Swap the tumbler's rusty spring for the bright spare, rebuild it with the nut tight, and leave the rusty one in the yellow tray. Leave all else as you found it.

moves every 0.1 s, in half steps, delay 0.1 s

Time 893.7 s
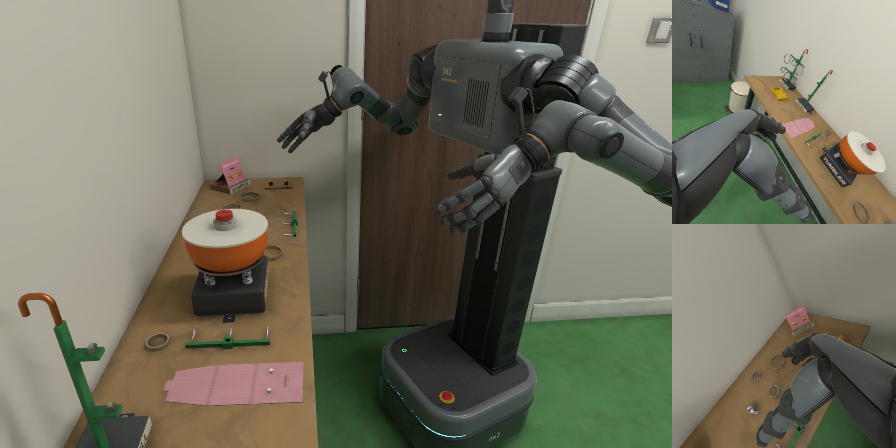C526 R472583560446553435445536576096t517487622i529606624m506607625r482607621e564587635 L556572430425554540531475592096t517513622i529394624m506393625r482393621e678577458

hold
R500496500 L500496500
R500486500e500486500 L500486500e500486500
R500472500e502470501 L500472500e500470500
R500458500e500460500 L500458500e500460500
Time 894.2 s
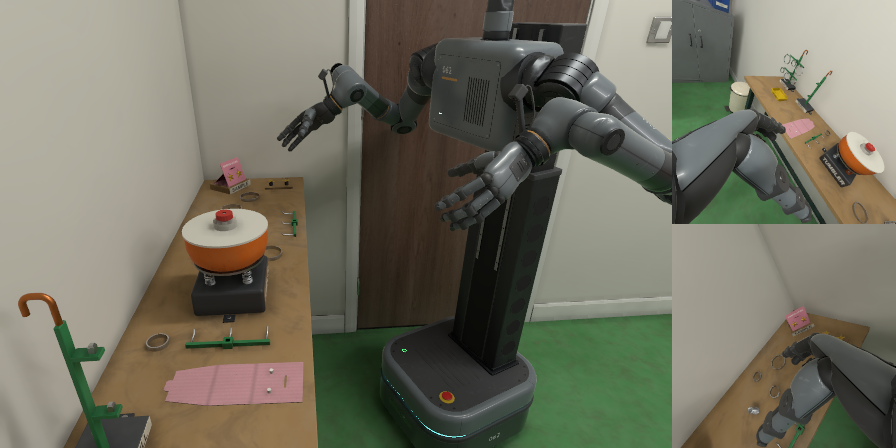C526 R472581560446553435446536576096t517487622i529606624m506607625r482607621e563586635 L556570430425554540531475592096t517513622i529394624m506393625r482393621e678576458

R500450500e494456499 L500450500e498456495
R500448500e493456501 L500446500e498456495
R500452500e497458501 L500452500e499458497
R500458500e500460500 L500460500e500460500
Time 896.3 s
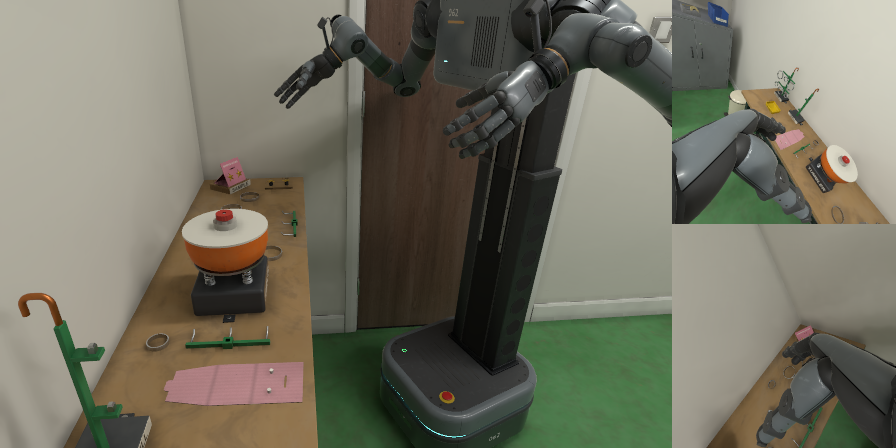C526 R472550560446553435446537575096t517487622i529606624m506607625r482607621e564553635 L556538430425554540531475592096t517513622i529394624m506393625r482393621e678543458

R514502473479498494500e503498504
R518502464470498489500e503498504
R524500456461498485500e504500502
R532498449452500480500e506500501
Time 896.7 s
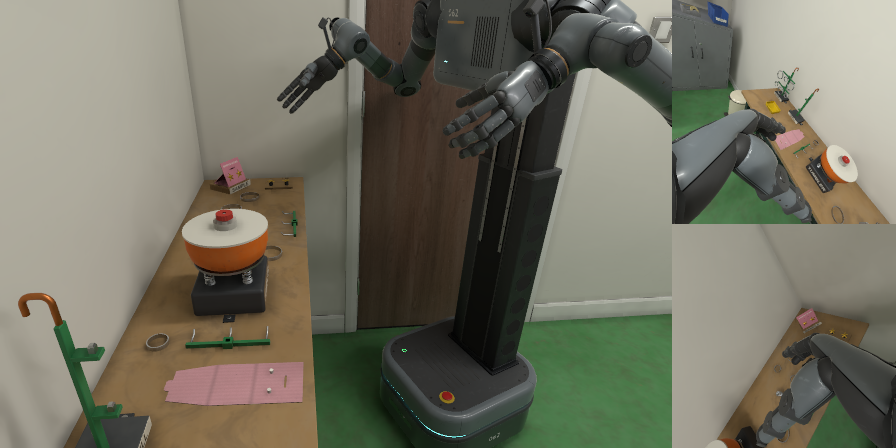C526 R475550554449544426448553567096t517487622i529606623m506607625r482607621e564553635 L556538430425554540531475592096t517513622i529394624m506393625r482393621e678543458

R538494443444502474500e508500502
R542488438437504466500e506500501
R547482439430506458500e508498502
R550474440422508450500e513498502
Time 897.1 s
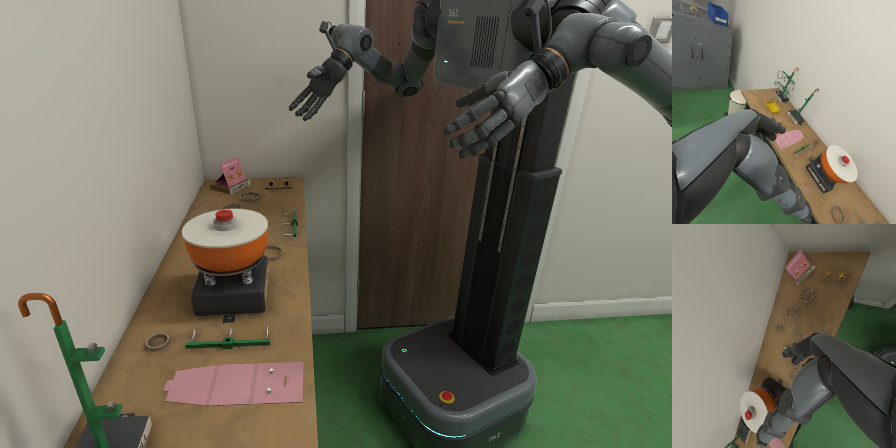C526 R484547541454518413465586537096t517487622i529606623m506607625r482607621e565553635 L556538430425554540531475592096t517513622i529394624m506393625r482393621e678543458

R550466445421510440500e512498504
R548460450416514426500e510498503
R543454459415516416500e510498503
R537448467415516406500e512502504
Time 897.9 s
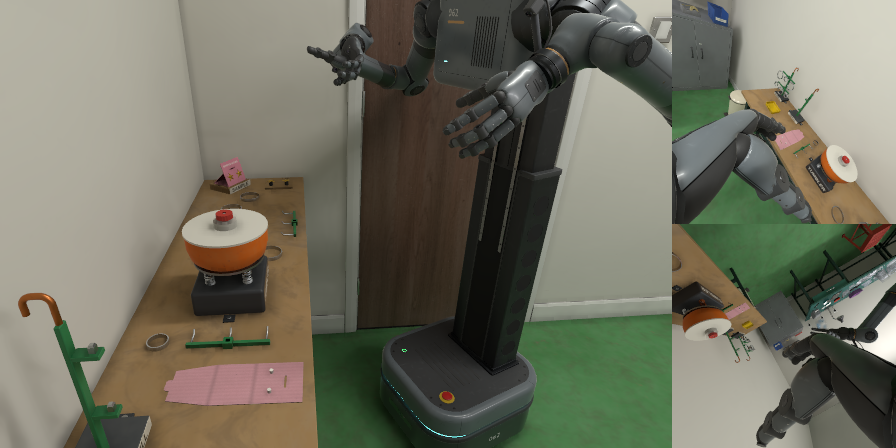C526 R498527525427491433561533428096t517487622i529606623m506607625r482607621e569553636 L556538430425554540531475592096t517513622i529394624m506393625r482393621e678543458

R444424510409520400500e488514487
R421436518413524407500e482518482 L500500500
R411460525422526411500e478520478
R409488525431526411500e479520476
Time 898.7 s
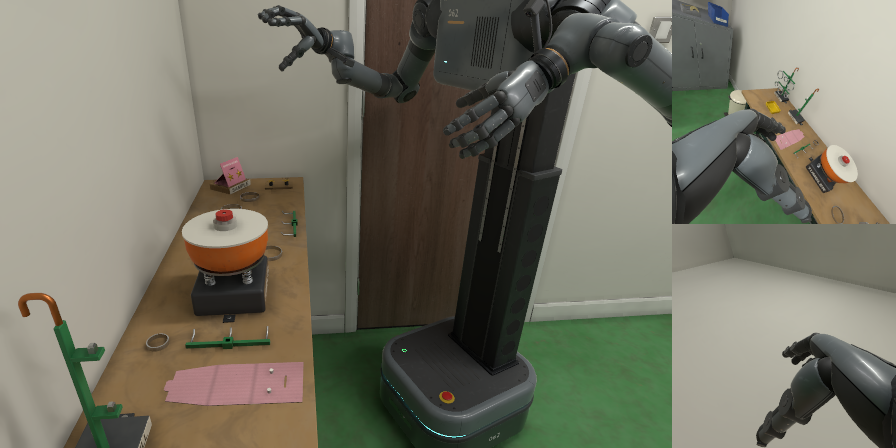C526 R467520533426542448476411462096t517487622i529606623m506607625r482607621e561557630 L556538430425554540531475592096t517513622i529394624m506393625r482393621e678543458

R464598491470518413500e478512478
R483602485476516418500e480512477
R499602479482514424500
R513594479490510432500
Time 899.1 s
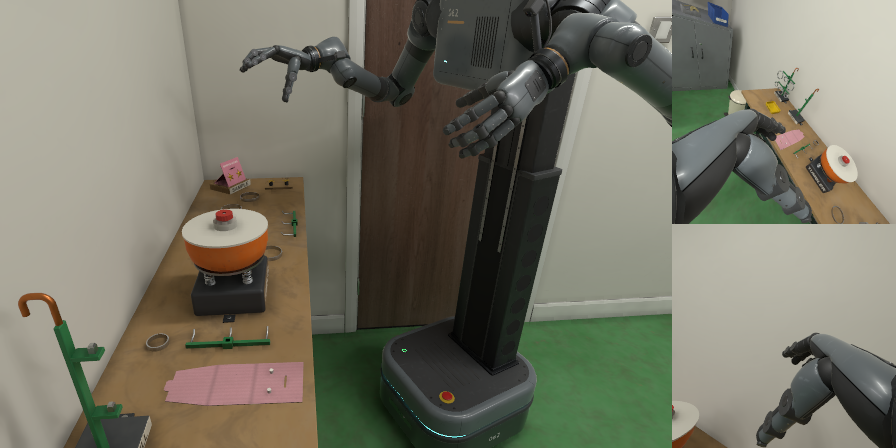C526 R462542530455568443423438487096t517487622i529606623m506607625r482607621e556559626 L556538430425554540531475592096t517513622i529394624m506393625r482393621e678543458

R523586480494508436500
R529576483498506443500e482500491
R530564484499506453500e481498493
R530552486502504461500
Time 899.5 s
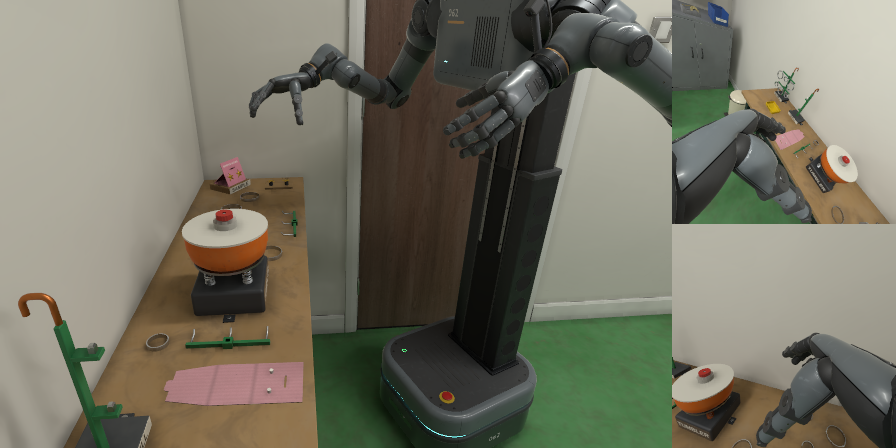C526 R468561526485579441403478495096t517487622i529606623m506607625r482607621e553561623 L556538430425554540531475592096t517513622i529394624m506393625r482393621e678543458

R525540490504502471500
R522530493505502478500
R513518496503502486500
R505506498501500494500
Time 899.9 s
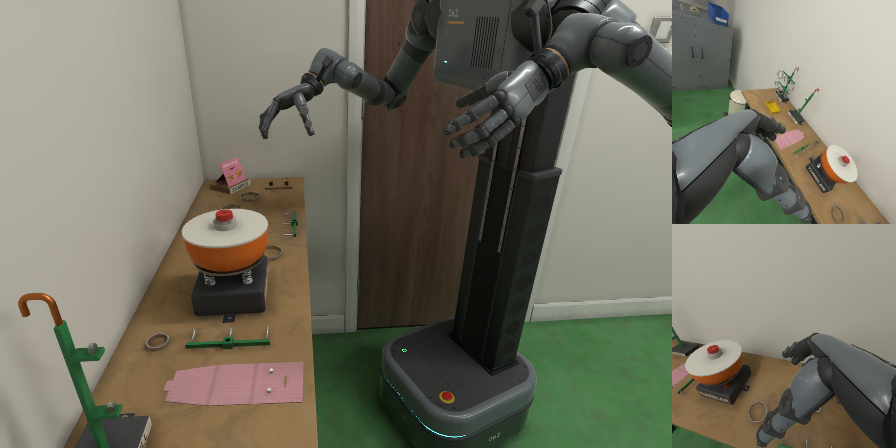C526 R474569524501582443400499497096t517487622i529606623m506607625r482607621e551561621 L556538430425554540531475592096t517513622i529394624m506393625r482393621e678543458

hold
hold
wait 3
Rr500498500
Rr502475501
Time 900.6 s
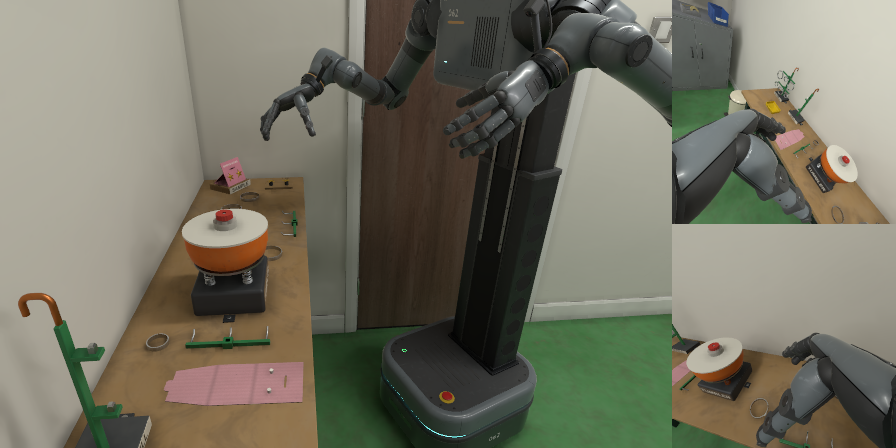C526 R474570524502582443400500497096t517487622i529606623m506607625r482607621e550561621 L556538430425554540531475592096t517513622i529394624m506393625r482393621e678543458

Rr505446485
Rr504441460
Rr502462447
Rr501486465
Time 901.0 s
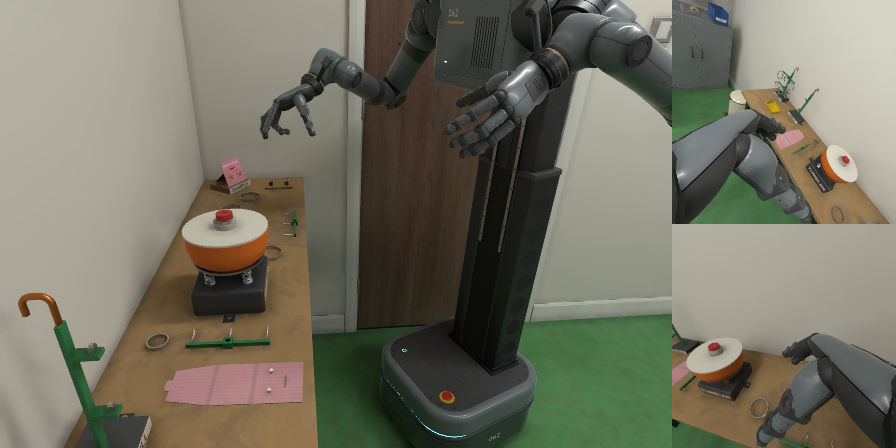C526 R474570524502582443400500497096t517487622i529606623m506607625r487545594e550561621 L556538430425554540531475592096t517513622i529394624m506393625r482393621e678543458

hold
Rr500500495
hold
L498498504504500502500
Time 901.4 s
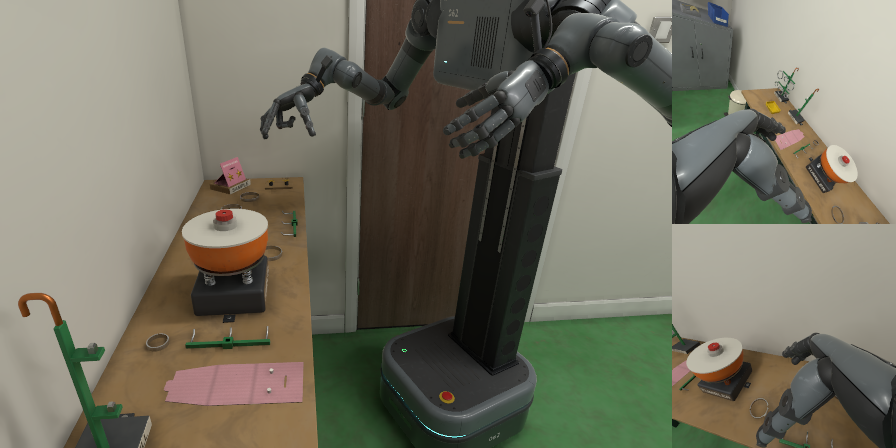C526 R474570524502582443400500497096t517487622i529606623m506607625r487540569e550561621 L556538430425554540531475592096t517513622i529394624m506393625r482393621e678543458

L494494508509500505500
L490490515516498508500e499500497
L485484521525498513500e502498496
L481476529536498518500e499498497
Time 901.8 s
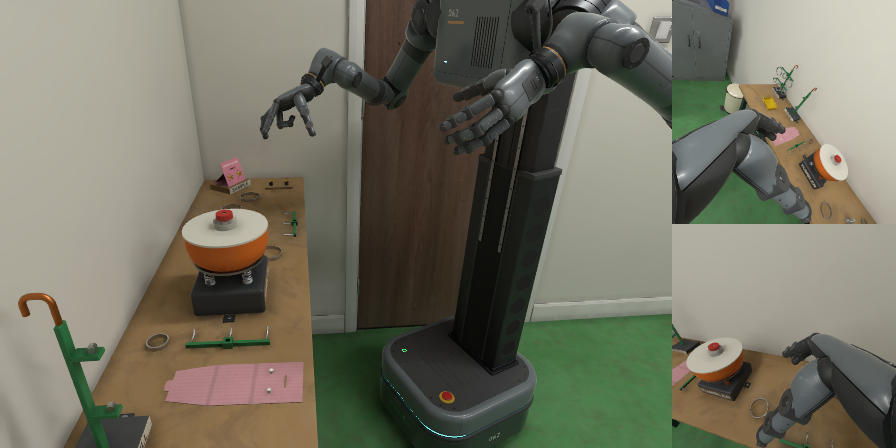C526 R474570524502582443400500497096t517487622i529606623m506607625r487540567e550561621 L554536432423546544531468589096t517513622i529394623m506393625r482393621e678543458

L480468530545496523500e498502499
L480462535555496524500e496502498
L478456534566496524500e496502496
L479450532577494525500e496502496
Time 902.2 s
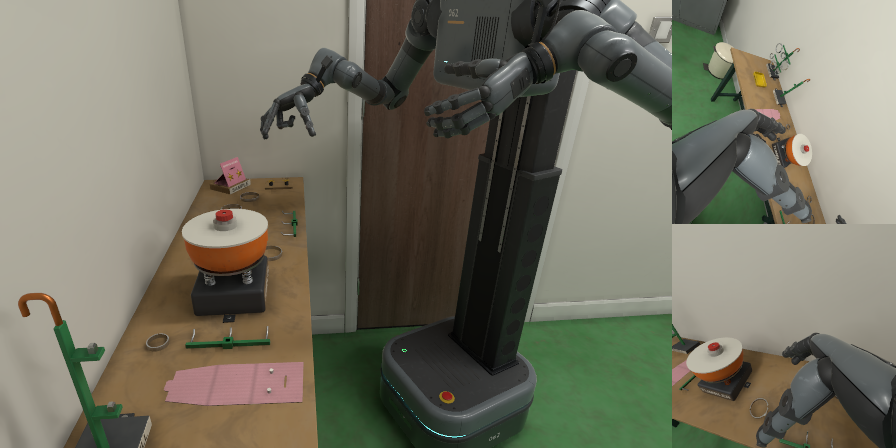C526 R474570524502582443400500497096t517487622i529606623m506607625r487540567e550561621 L550528440417515553537443574096t517513622i529394623m506393625r482393621e678543457

L481446524586494525500e496504496
L483442516596494524500e494504495
L485444504606494520500e492504494
L488448492617494517500e492504494
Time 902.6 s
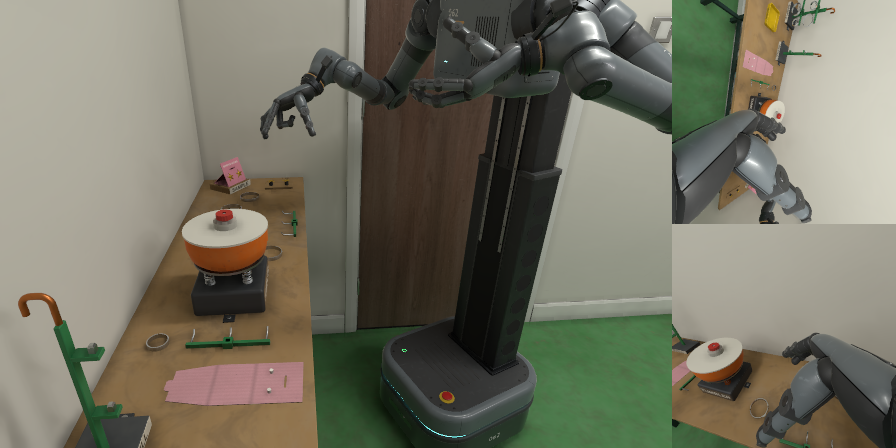C526 R474569524502582443400500497096t517487622i529606623m506607625r487540567e550561621 L546514444416466543547415526096t517513622i529394623m506393625r482393621e676544456

L488458478624496511500e494504495
L488472467633498507500e492504494
L487488455641500504500e492506494
L484510447648502499500e492506494
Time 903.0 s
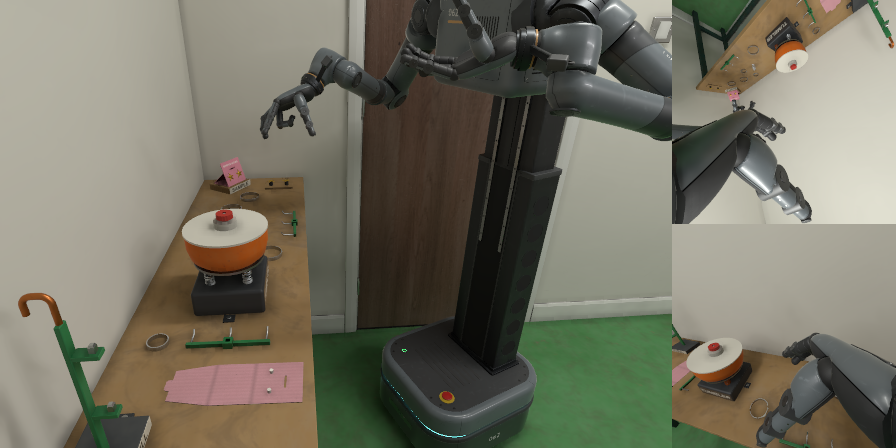C526 R474570524502582443400500497096t517487622i529606623m506607625r487540567e550561621 L543505437418443493552433448096t517513622i529394623m506393625r482393621e675544454

L480532447653504495500e492504494
L476554450659504491500e492504494
L474576458661506487500
L475596469665506485500
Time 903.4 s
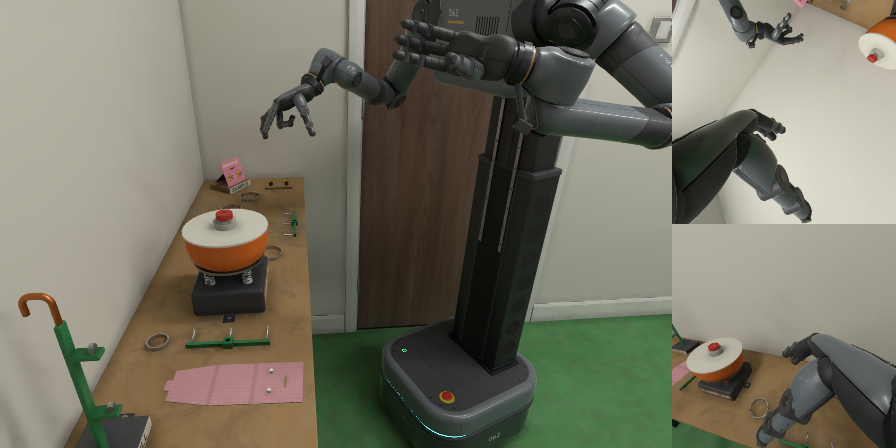C526 R474570524502582443400500497096t517487622i529606623m506607625r487540567e550561621 L538515425415487449548519415096t517513622i529394623m506393625r482393621e673545452

L476612486666504481500
L478622500666502478500
L484624510662498477500
L492618512655492473500
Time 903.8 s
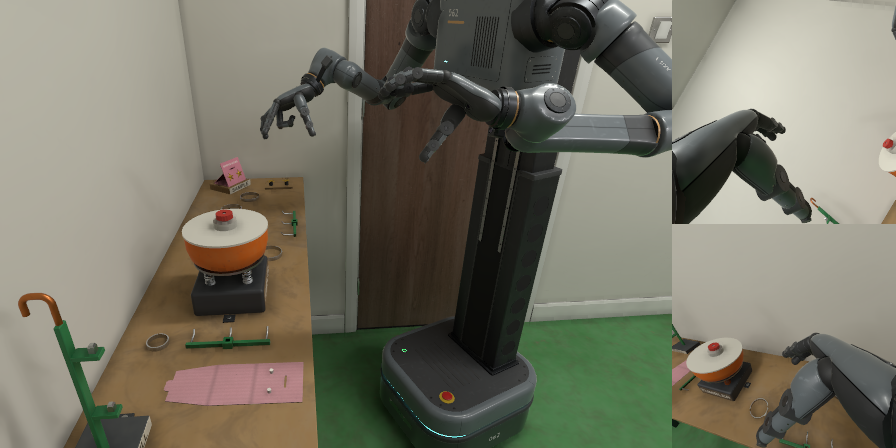C526 R474570524502582443400500497096t517487622i529606623m506607625r487540567e550561621 L533542423417552479555582484096t517513622i529394623m506393625r482393621e671546451

L501608507644486472500
L507596499631480472500
L513586496624476471500
L517574497617474472500
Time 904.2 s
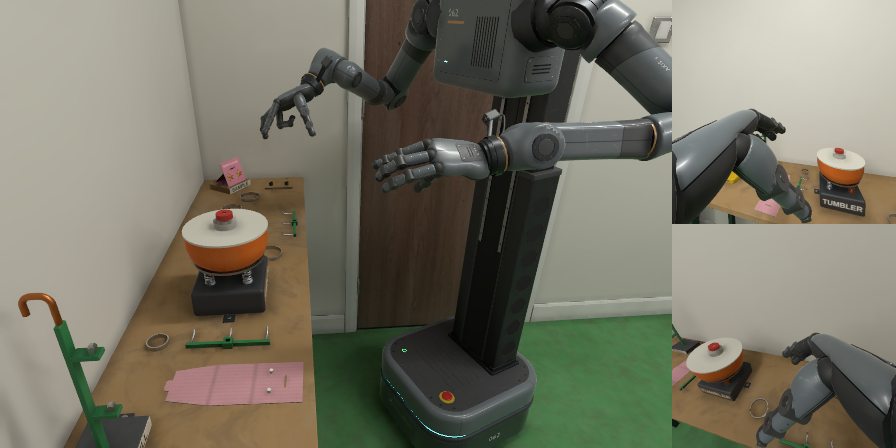C526 R474570524502582443400500497096t517487622i529606623m506607625r487540567e550561621 L533565425429560536566540564096t517513622i529394623m506393625r482393621e670545448

L519566503608474472500e496498494
L517558511604476472500e496498494
L518548518598478471500
L518542522591480470500
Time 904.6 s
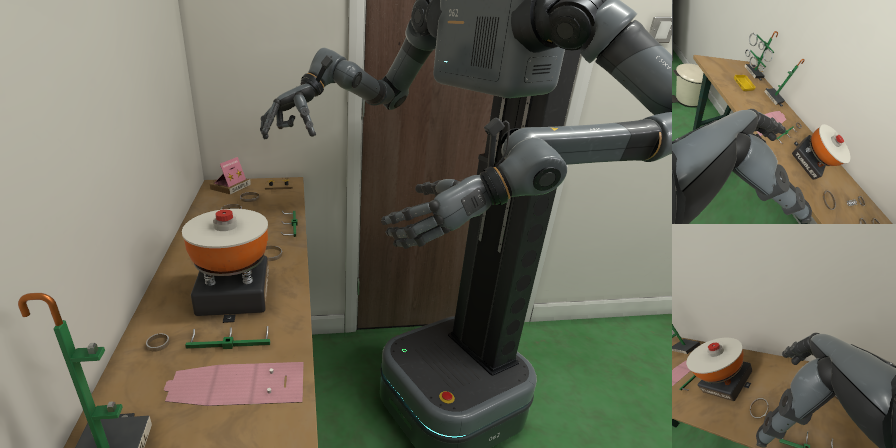C526 R474569524502582443400500497096t517487622i529606623m506607625r487540567e550561621 L537578427429533563553465578096t517513622i529394623m506393625r482393621e670544447

L516534526584482471500
L515526528576482474500e497496492
L515520528569484474500e500492491
L515514528563488478500e499494493
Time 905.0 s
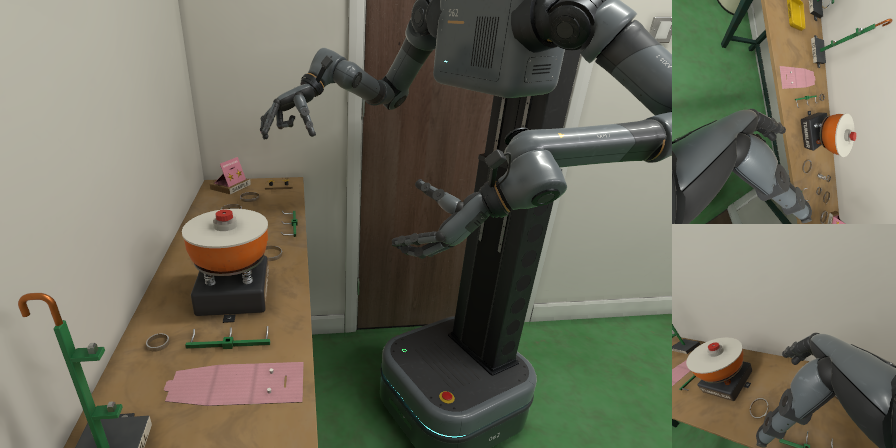C526 R474570524502582443400500497096t517487622i529606623m506607625r487540567e550561621 L540584433424507565531416545096t517513622i529394623m506393625r482393621e669544445

L511508526555492481500e497496492
L511506523547494481500
L510504521539494484500
L507502517531496487500
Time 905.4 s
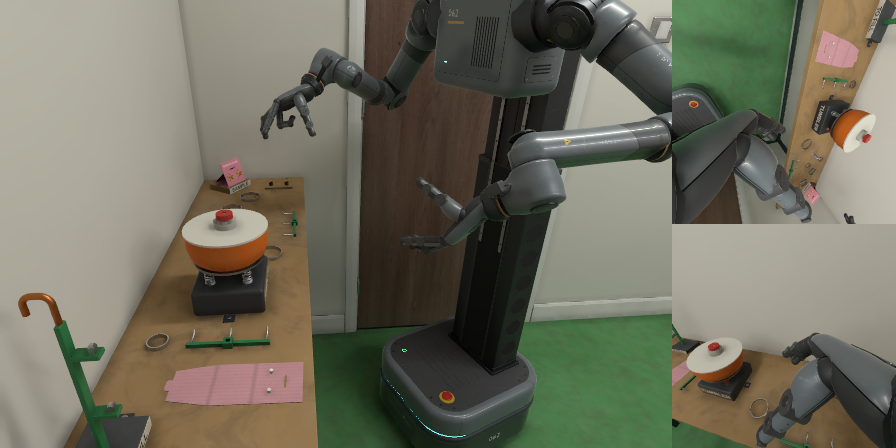C526 R474570524502582443400500497096t517487622i529606623m506607625r487540567e550561621 L543586438420493560515402510096t517513622i529394623m506393625r482393621e669543444

L504500513523498489500
L503498508515498492500
L502498505508500497500
L501500503
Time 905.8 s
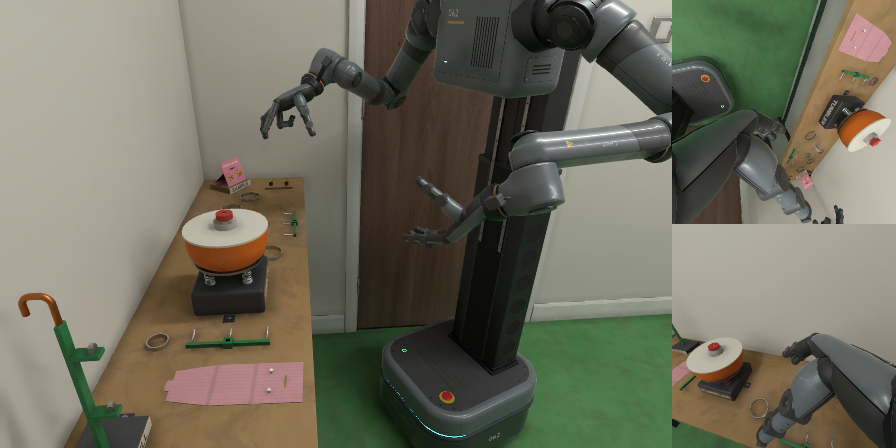C526 R474570524502582443400500497096t517487622i529606623m506607625r487540567e550561621 L543586440418490557508401494096t517513622i529394623m506393625r482393621e669543444

L500500500500500500500
hold
hold
B500500502
B501500509
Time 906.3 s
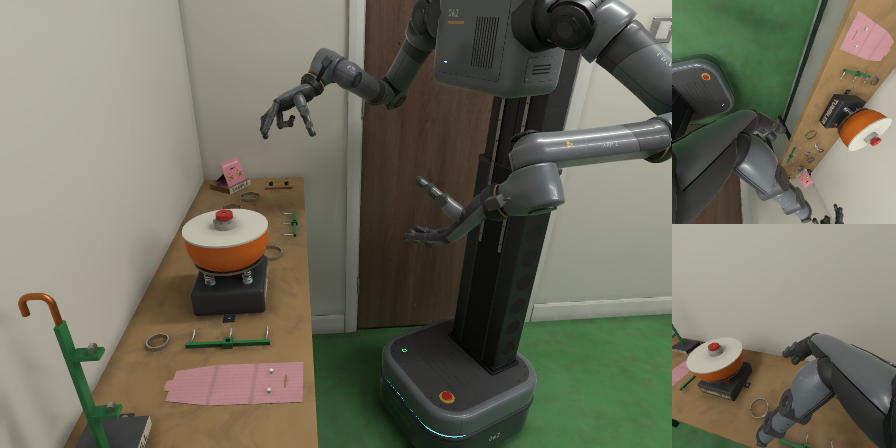C526 R474570524502582443400500497096t517487622i529606623m506607625r487540567e550561621 L543586440418490557508401494096t517513622i529394623m506393625r482393621e669543444

B502500523
L501500498 B504500539
R500500496 B505500552
L502502497 B506500561
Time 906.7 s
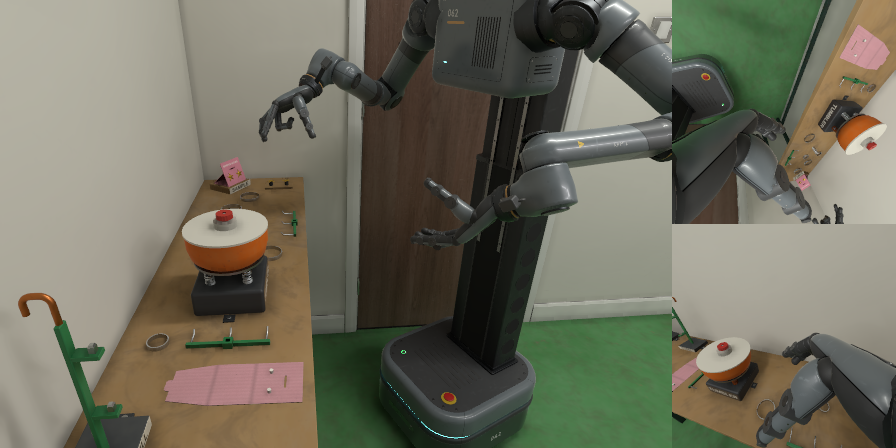C526 R474570516505582443400500491096t517487622i529606623m506607625r487540567e545561617 L549585436415490552509401494096t517513622i529394623m506393625r482393621e673543447

B506500568
L503500500 B507501573
B507501576
R501500499 B507501574
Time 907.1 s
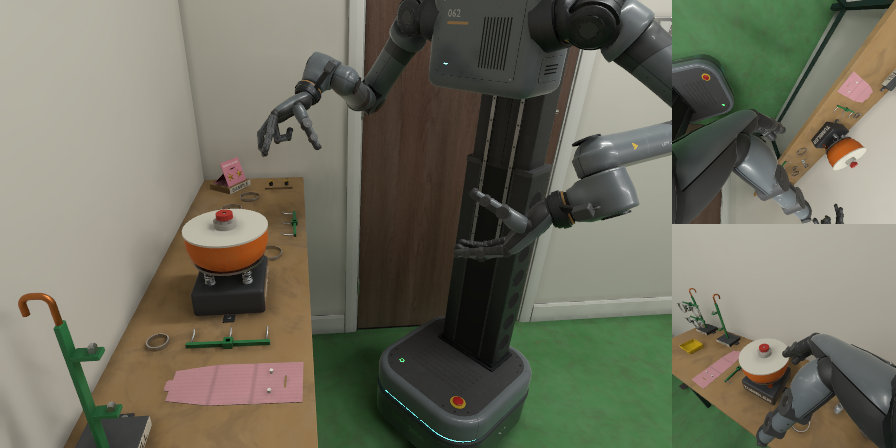C526 R480570487516582445404500471096t517487622i529606623m506607625r487540567e529561600 L569586424407490534510401496096t517513622i529394623m506393625r482393621e689543460

B507501570
B506500564
B505500554
R500498503 B504500541
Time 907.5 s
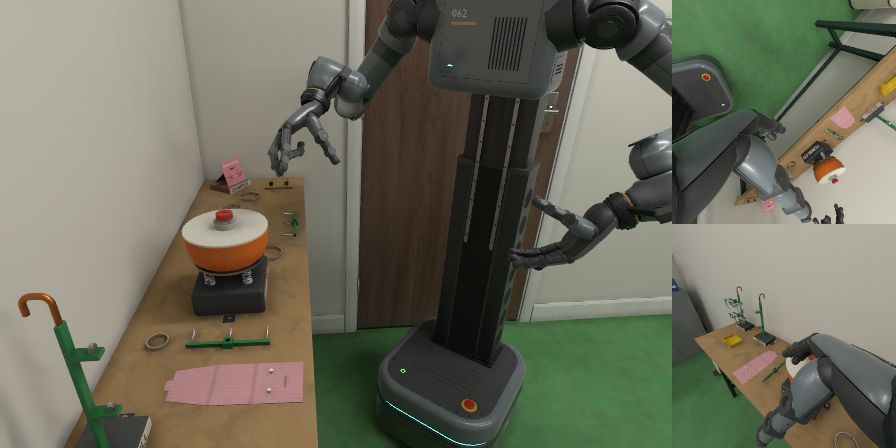C526 R492570458528582450412500452096t517487622i529606623m506607625r487540567e516561579 L592586416402490514510401498096t517513622i529394623m506393625r482393621e702543476

L498498504 B503500529
R498500504 B501500515
R496502505 L496500500 B504500503
R498500504 B514500497
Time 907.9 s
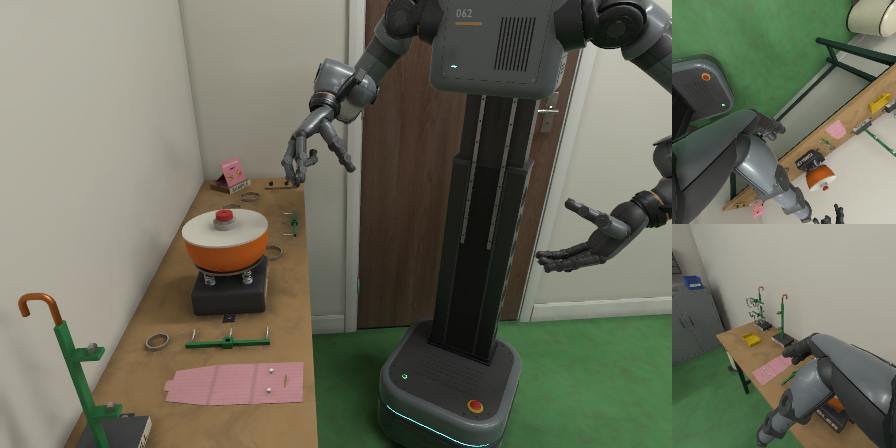C526 R499570447532582453417500444096t517487622i529606623m506607625r487540567e511561570 L603586414401490504510401499096t517513622i529394623m506393625r482393621e706543484

B527500495
B539500494
B549500493
B557500493
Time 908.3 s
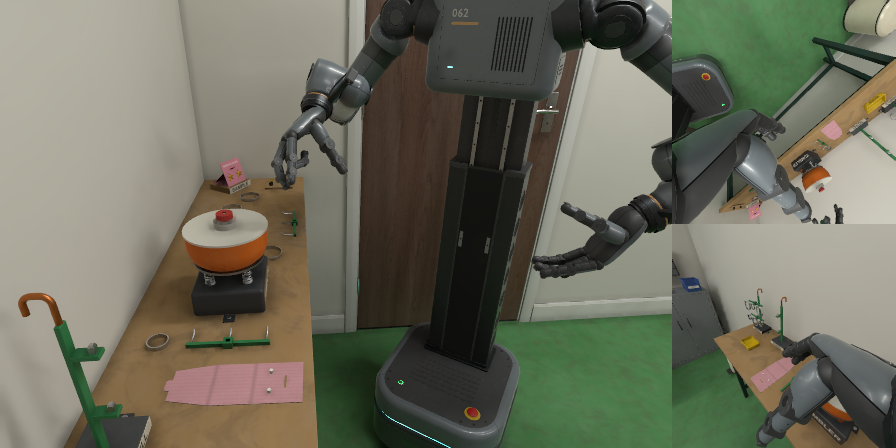C526 R493569441532582452417500444096t517487622i529606623m506607625r487540567e507561562 L596585406401489505511401500096t517513622i529394623m506393625r482393621e700543474

B562500492
B563500492
B562499492
B557499492
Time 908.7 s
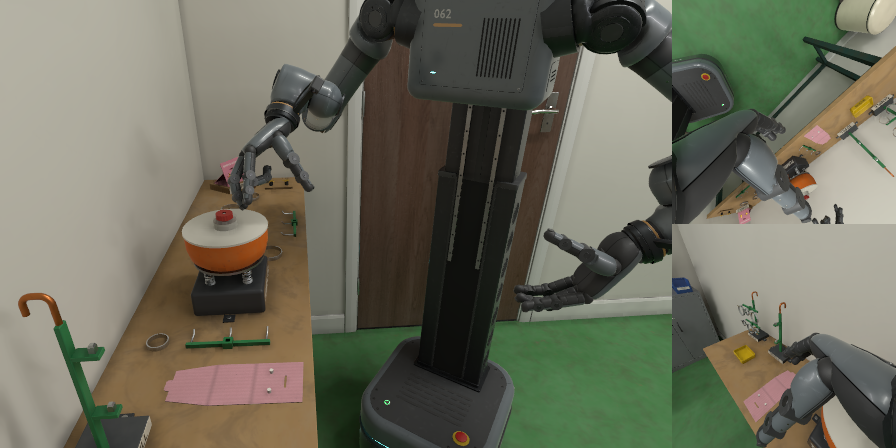C526 R477570420531582452416500446096t517487622i529606623m506607625r487540567e494561542 L580586383401490507510401499096t517513622i529394623m506393625r482393621e686543450

B551500494
B541500497
B529500498
B515500498
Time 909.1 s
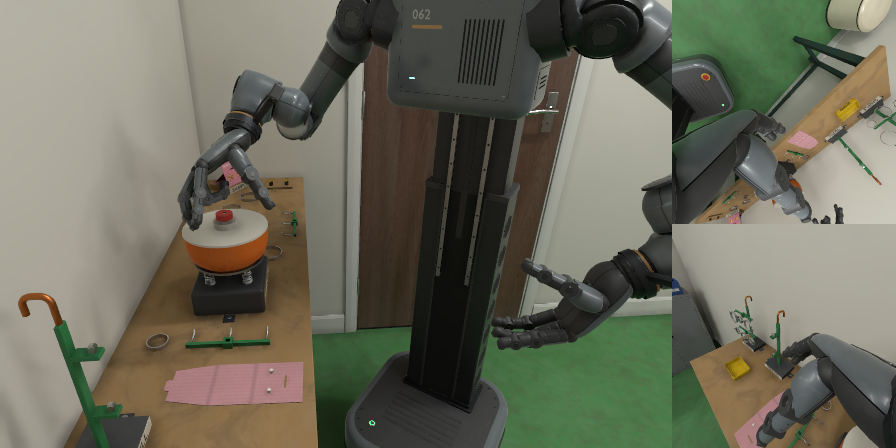C526 R463570403530582452415500448096t517487622i529606623m506607625r487540567e482561525 L565586364401490509510401499096t517513622i529394623m506393625r482393621e672543430

B504500497
B499500489
B498500477
R498500501 B499500464
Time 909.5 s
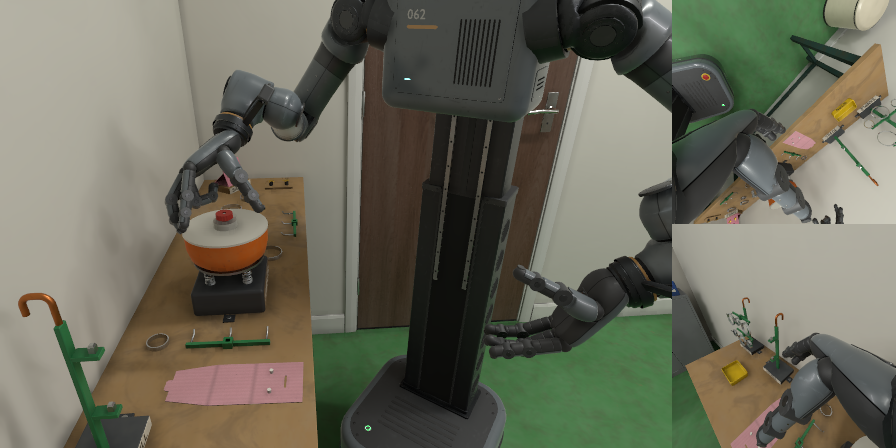C526 R460570402529582451414500449096t517487622i529606623m506607625r487540567e481561523 L562586362401490511510401499096t517513622i529394623m506393625r482393621e670543425

B499500452
R494502499 L494500499 B499500443
B499500435
L500498503 B499500429
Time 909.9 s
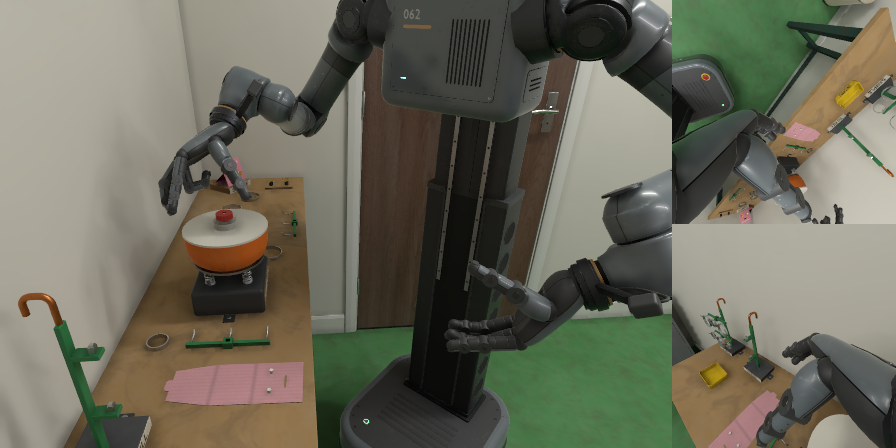C526 R450570418523582448408500461096t517487622i529606623m506607625r487540567e487561536 L546586365403490524510401497096t517513622i529394623m506393625r482393621e661543413

B499500424
B498500421
B498500422
R500500503 B499500423
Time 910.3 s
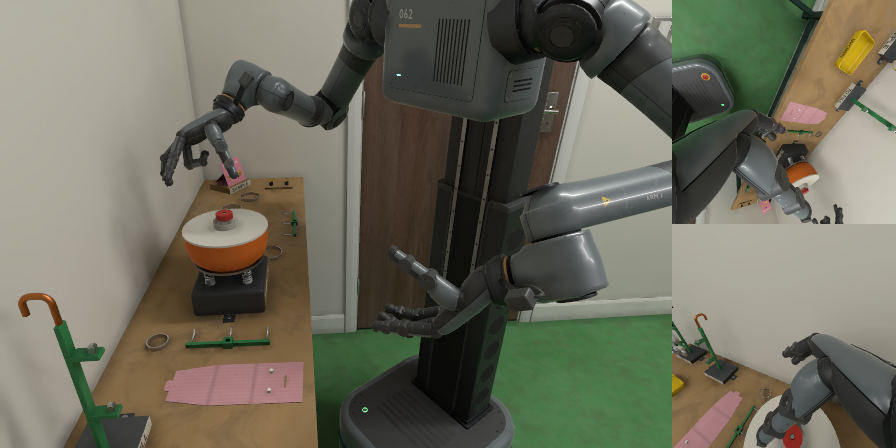C526 R440570447510582444402500482096t517487622i529606623m506607625r487540567e501561554 L521586374411490544509401495096t517513622i529394623m506393625r482393621e644543396

B499500426
R500500500 B499500432
B499500440
B499500449
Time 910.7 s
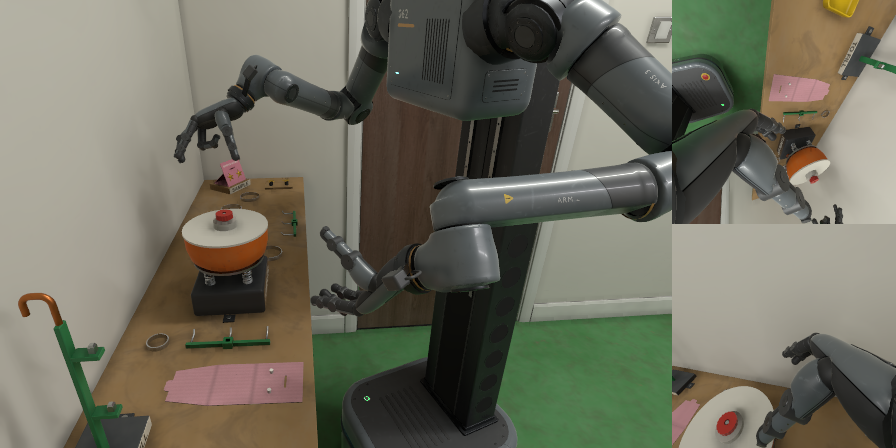C526 R435570479498582443400500504096t517487622i529606623m506607625r487540567e519561569 L498586389423490563508401493096t517513622i529394623m506393625r482393621e624543383

B499500459
R501500498 B499500471
L502500499 B499500483
R501498496
